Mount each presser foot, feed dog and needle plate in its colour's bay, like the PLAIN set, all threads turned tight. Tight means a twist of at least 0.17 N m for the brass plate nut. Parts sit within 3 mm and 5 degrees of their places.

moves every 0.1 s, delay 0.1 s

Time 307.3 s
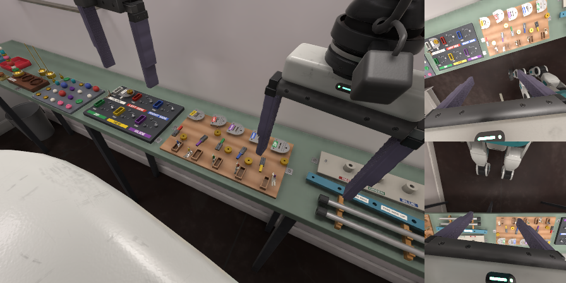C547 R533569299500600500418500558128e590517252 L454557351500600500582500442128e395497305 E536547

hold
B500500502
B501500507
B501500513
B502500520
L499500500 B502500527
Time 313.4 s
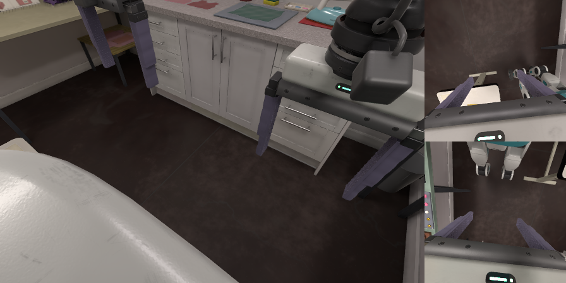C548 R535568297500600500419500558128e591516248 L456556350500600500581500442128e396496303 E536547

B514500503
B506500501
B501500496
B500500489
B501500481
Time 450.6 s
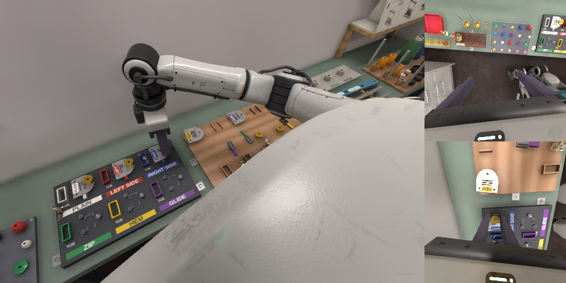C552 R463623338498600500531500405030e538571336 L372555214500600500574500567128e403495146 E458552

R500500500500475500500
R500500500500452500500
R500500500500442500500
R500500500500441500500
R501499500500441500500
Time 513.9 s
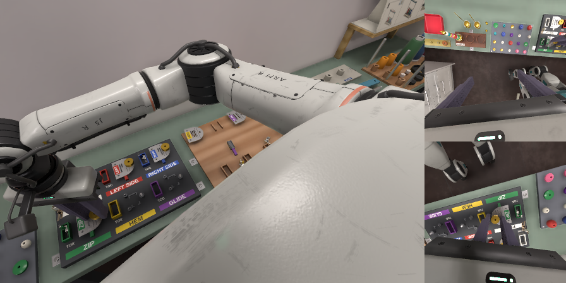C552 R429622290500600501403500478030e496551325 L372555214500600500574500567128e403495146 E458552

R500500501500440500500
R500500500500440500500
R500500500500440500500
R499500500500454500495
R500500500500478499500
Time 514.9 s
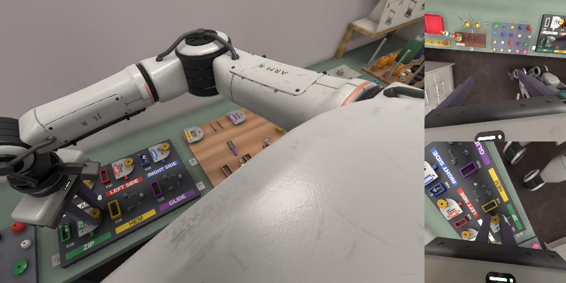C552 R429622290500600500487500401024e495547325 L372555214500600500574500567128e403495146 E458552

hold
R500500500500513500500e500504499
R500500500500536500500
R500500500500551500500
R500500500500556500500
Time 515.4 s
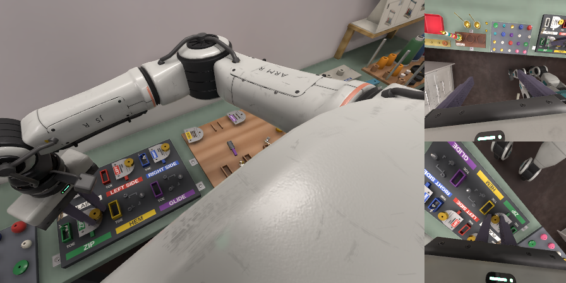C552 R429622290499600501454500411024e496548325 L372555214500600500574500567128e403495146 E458552

R500500500500557500500
R500500500500557500500
R500500500500557500500
R500500500500556500500e499509497
R500500500500556500500
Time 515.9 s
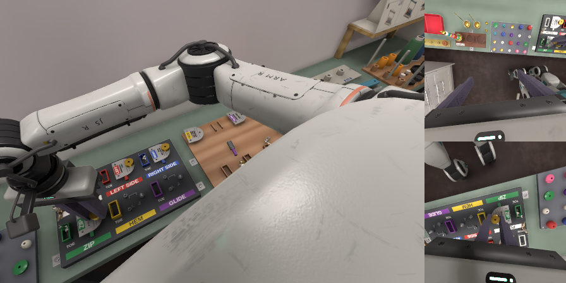C552 R429622290500600501400500497024e496551325 L372555214500600500574500567128e403495146 E458552

R500500500500557500500
R500500500500557500500
R500500500500557500500
R500500500500557500500
R500500500500557500500
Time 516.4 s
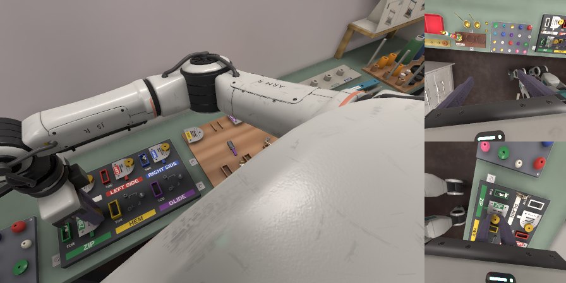C552 R430622290501600500449500586024e496555324 L372555214500600500574500567128e403495146 E458552

R500500500500557500500
R500500500500557500500e501512496
R500500500500556500500
R499500500500556500500
R499500500500557500500
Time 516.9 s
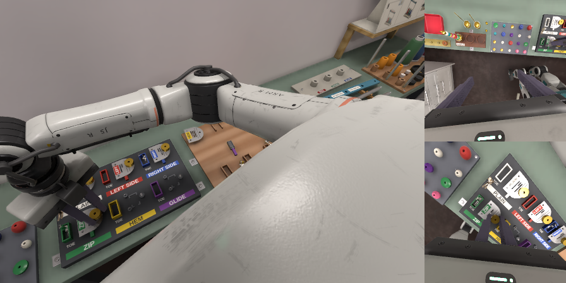C552 R430622290501600499550500587024e497561322 L372555214500600500574500567128e403495146 E458552

R499500500500557500500
R500500500500557500500
R500500500500557500500
R500500500500557500500
R500500500500557500500e501515492
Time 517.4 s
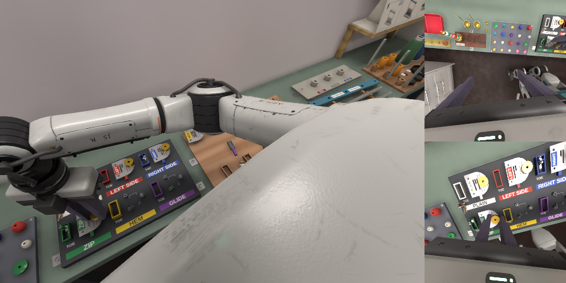C552 R429622289500600499600500498024e498566320 L372555214500600500574500567128e403495146 E458552

R500500500500556500500
R500500500500556500500
R500500500500544500500
R500500500500522500500
hold
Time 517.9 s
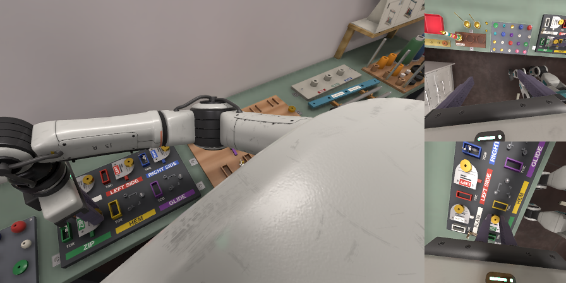C552 R429622290499600500559500419024e498573316 L372555214500600500574500567128e403495146 E458552

hold
R500500500500500500510
R500500500500500500506
hold
hold
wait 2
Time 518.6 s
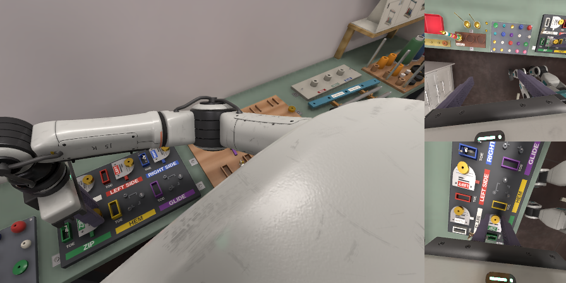C552 R429622289499600500557500418034e498573316 L372555214500600500574500567128e403495146 E458552

R500500500500496500500
R500500500500475500500
R500500500500452500500
R500500500500442500500
R500500500500441500500
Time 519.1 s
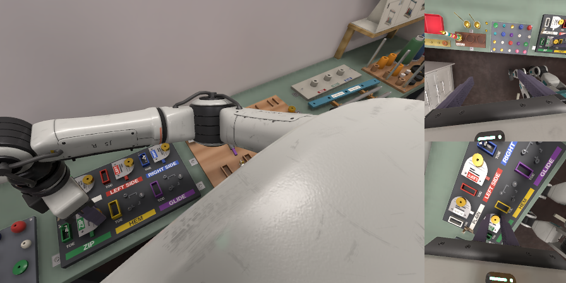C552 R429622289499600499583500444030e498570318 L372555214500600500574500567128e403495146 E458552

R500500501500441500500
R500500501500440500500
R500500500500440500500
R500499500499440500500e499491503
R500499500499440500500
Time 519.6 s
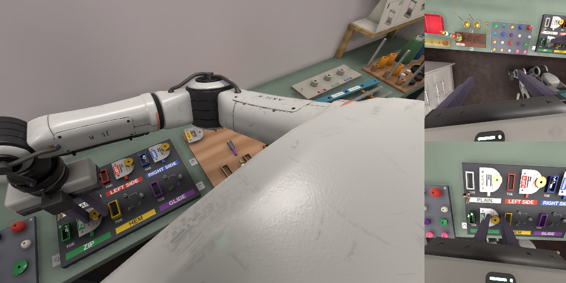C552 R429622290500600499587500550030e497563321 L372555214500600500574500567128e403495146 E458552

R500500500500440500500
R500500500500440500500
R500500499500441500500
R500500500500441500500
R500500500499440500500
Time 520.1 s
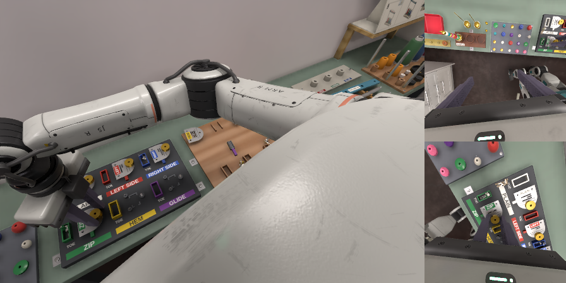C552 R429623290501600500493500600030e496557323 L372555214500600500574500567128e403495146 E458552

R500499501499440500500
R500500500500440500500
R500500500500440500500
R500500499500440500500e501496502
R500500501500441500500
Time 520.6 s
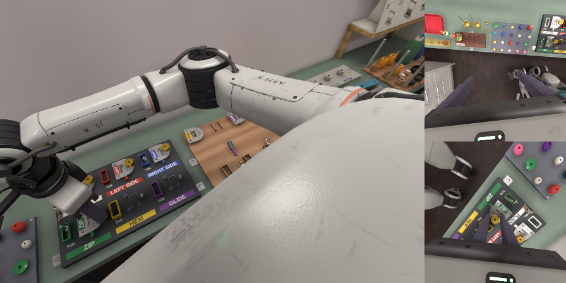C552 R429623290501600501407500536030e496552324 L372555214500600500574500567128e403495146 E458552

R500500501500441500500
R499500500500440500500
R500500499500440500500
R500500500500440500500
R500500500500440499500
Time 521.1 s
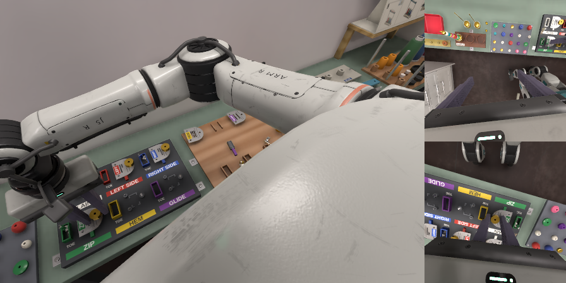C552 R429622290499600501427500432030e496549325 L372555214500600500574500567128e403495146 E458552

R500500500500440499500
R499499500500444500495
R500500500500465500500
hold
hold
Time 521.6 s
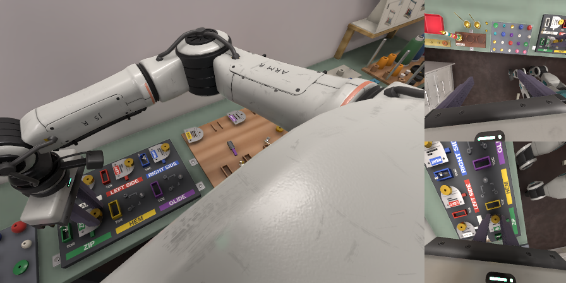C552 R429622290499600500515500401030e495546326 L372555214500600500574500567128e403495146 E458552

R500500500500500500500
R500500500500500500495
hold
hold
R500500500500504500500
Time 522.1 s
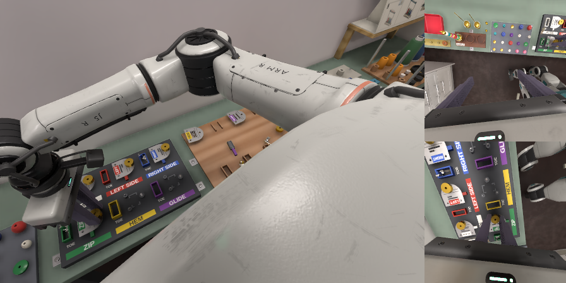C552 R429622290499600500516500401024e495546326 L372555214500600500574500567128e403495146 E458552

R500500500500525500500
R500500500500547500500
R500500500500557500500e501508499
R500500500500560500500
R500500500500560500500
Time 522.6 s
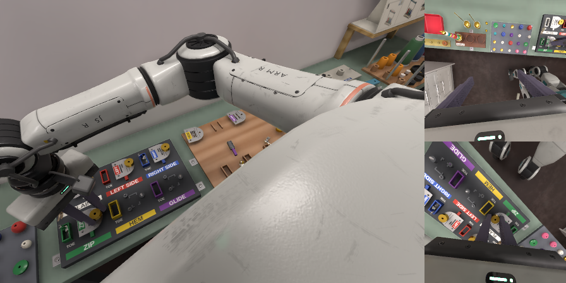C552 R429622290500600501449500414024e496548325 L372555214500600500574500567128e403495146 E458552

R500500500500560500500
R500500500500560500500
R500500500500560500500
R500500500500559500500
R500500500500559500500
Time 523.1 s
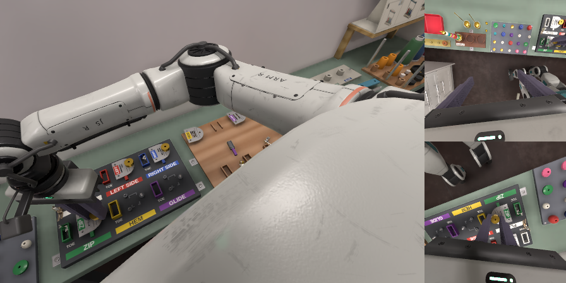C552 R429622290500600501400500508024e496551325 L372555214500600500574500567128e403495146 E458552

R500500500500560500500e500510497
R500500500500560500500
R500500500500560500500
R500500500500560500500
R500500500500560500500
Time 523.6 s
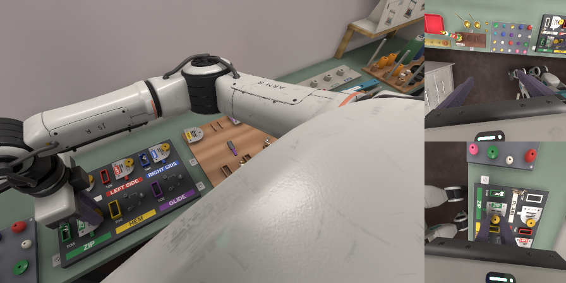C552 R430622290501600500464500593024e496556324 L372555214500600500574500567128e403495146 E458552

R499500500500560500500
R499500500500560500500
R499500500500559500500
R499500500500559500500e501513495
R499500500500560500500
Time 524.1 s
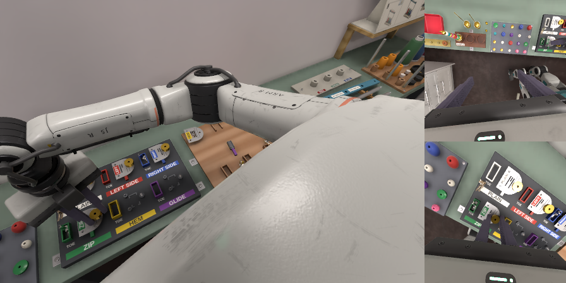C552 R429623289500600499568500573024e497561322 L372555214500600500574500567128e403495146 E458552

R499500500500560500500
R499500500500560500500
R499500500500560500500
R500500501500560500500
R500500501500559500500
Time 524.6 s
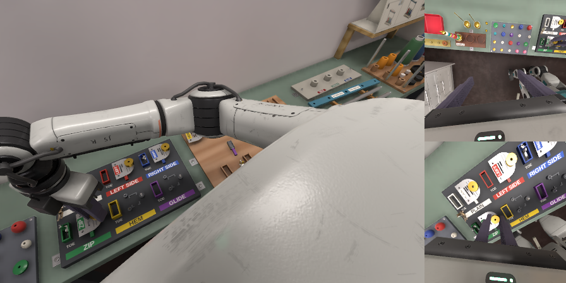C552 R429622289499600499595500470024e498567319 L372555214500600500574500567128e403495146 E458552

R500500501500555500500
R500500500500535500500
R500500500500513500500
hold
hold
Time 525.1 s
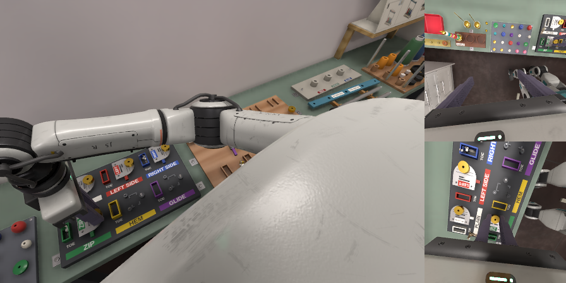C552 R429622289499600500558500419024e498572317 L372555214500600500574500567128e403495146 E458552

R500500500500500500510
R500500500500500500506
hold
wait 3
R500500500500495500500
R500500500500475500500e500497502
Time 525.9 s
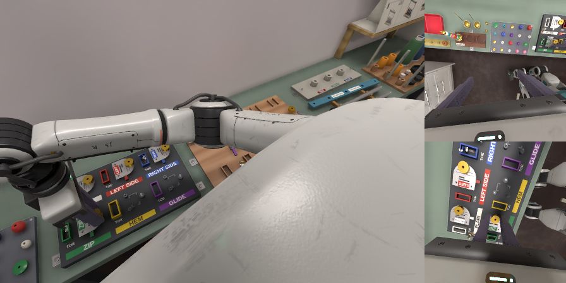C552 R429622289499600500559500419030e498572317 L372555214500600500574500567128e403495146 E458552

R500500500500453500500
R500500500500442500500
R500500500500440500500
R500500500500441500500
R500500500500441500500
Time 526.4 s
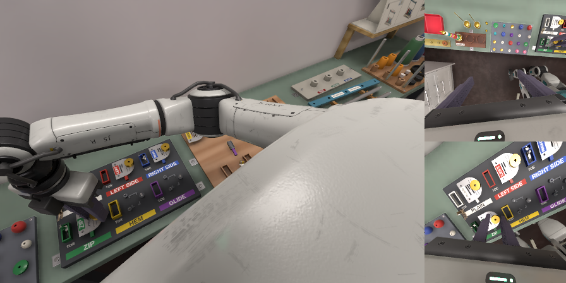C552 R429623289500600499600500498030e498567320 L372555214500600500574500567128e403495146 E458552

R500500500499440500500
R501500500500440500500
R500500500500440500500
R500500500500440500500
R500499500500440500500e499493502
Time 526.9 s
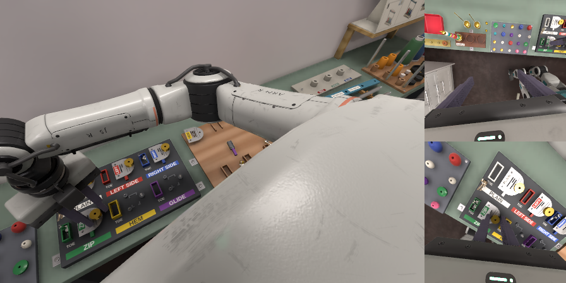C552 R429623290501600500546500589030e497560322 L372555214500600500574500567128e403495146 E458552

R500499500500440500500
R500500500499440500500
R500500500499441500500
R500500501500441500500
R500500500500440500500
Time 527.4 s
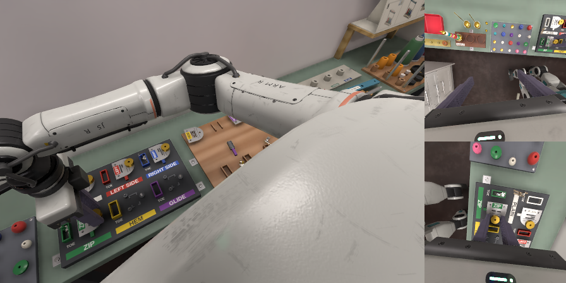C552 R429623290501600500440500580030e496555324 L372555214500600500574500567128e403495146 E458552

R500500500500440500500
R500500500500440500500
R500500501500440500500
R500500500500441500500
R500500500500441500500
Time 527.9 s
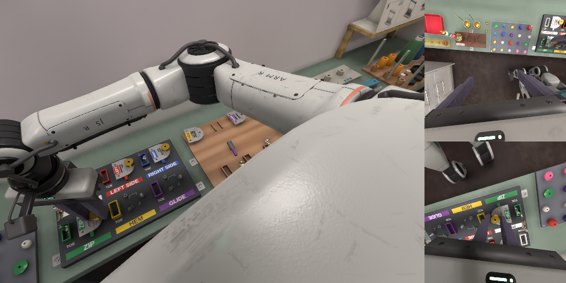C552 R429623290500600501402500480030e496551325 L372555214500600500574500567128e403495146 E458552

R499500500500440500500
R500500500500440499500e501498501
R500500500500440500500
R500500500500440500500
R500500500500444500495
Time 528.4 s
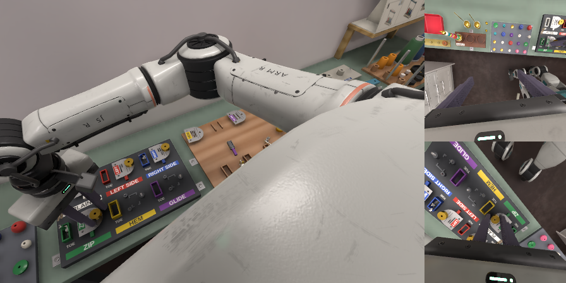C552 R429623290499600500475500403030e496548325 L372555214500600500574500567128e403495146 E458552

R500500499500465500500
R500500500
R500500500500498500500
R500500500500500500495
hold
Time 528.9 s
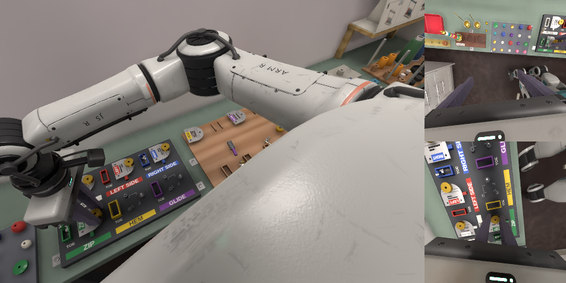C552 R429623290499600500518500402024e496547326 L372555214500600500574500567128e403495146 E458552

R500500500500504500500
R500500500500525500500
R500500500500547500495
R500500500500558500500
R500500500500560500500
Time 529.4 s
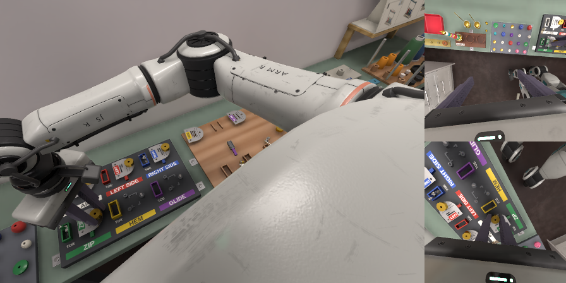C552 R429623290499600500471500404024e496548326 L372555214500600500574500567128e403495146 E458552

R500500500500560500500
R500500500500559500500
R500500500500559500500
R500500500500560500500
R500500500500560500500e500510497
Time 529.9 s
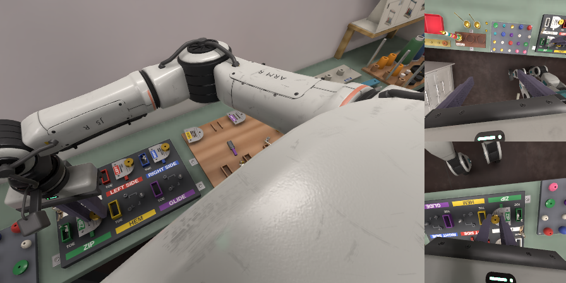C552 R429623290500600501401500484024e496550325 L372555214500600500574500567128e403495146 E458552

R500500500500560500500
R500500500500560500500
R500500500500560500500
R500500500500560500500
R500500500500560500500
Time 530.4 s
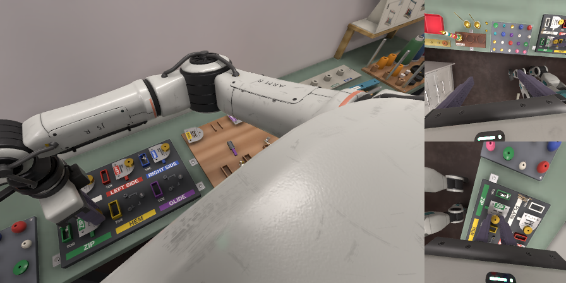C552 R430623290501600501443500582024e496555324 L372555214500600500574500567128e403495146 E458552

R500500500500560500500
R500500500500559500500
R500500500500559500500
R500500500500560500500e502513496
R500500500500560500500
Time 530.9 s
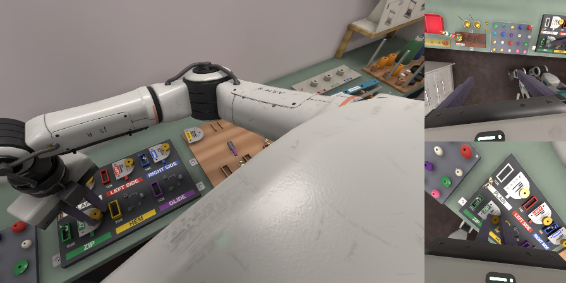C552 R430623290501600499549500587024e497559323 L372555214500600500574500567128e403495146 E458552

R500500500500560500500
R500500500500560500500
R500500500500560500500
R500500500500559500500
R500500500500559500500
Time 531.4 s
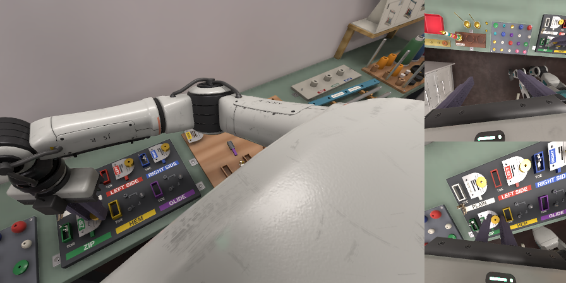C552 R429623290500600499600500493024e498566320 L372555214500600500574500567128e403495146 E458552

R500500500500560500500
R500500500500556500500
R500500500500535500500
hold
R500500500500502500500
